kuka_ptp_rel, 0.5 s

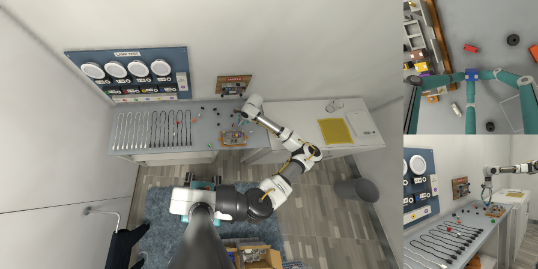R joints 72 52 -77 111 76 -91 90, 580 -240 48, 0 0 -100, 84 -54 0, 13, tips 0 -16 199, 17 10 199, -2 1 199. Torso joints 340. Base. Camera 108 4 1041, 34 4 -94, 10 -99 0

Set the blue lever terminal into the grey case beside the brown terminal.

PTP_REL {A1 2.63, A2 0.59, A3 -1.27, A4 5.89, A5 1.69, A6 -1.46, A7 -41.97}
GRIP(0.0)
SET_index({index_x -1.7, index_y 0.0, index_z -0.6})
SET_middle({middle_x 1.7, middle_y 0.1, middle_z 0.0})
